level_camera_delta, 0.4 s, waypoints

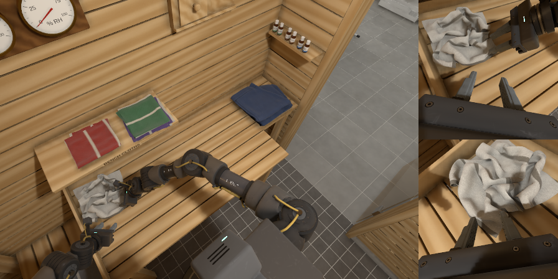R -398 1140 368, -61 79 -6, -10 0 99, 45. L -409 1059 227, 2 79 62, 100 0 -4, 46. Base. Camera 1189, 2 85 53, 100 -2 0

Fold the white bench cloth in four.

R498533503 L499501500 B500500500
